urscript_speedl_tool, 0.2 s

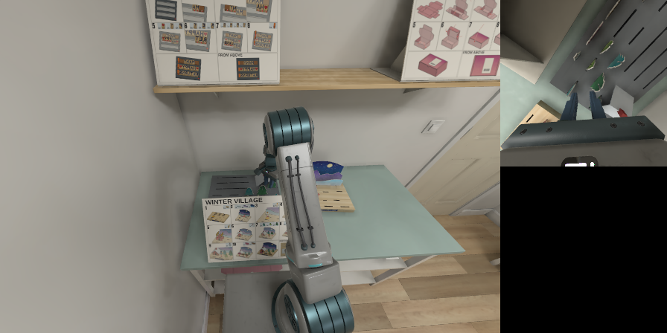R 97 664 576, -1 100 -1, -72 0 70, 22. Base. Head -3 43. Camera 810, 0 68 73, 100 0 0

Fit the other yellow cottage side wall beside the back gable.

speedl(in_tool([0.176, 0.148, 0.035, -0.03, 0.03, 0.61]), a=5)
rq_move(203)
set_base([0.000, 0.000, 0.00])
set_head([0.00, 0.00])
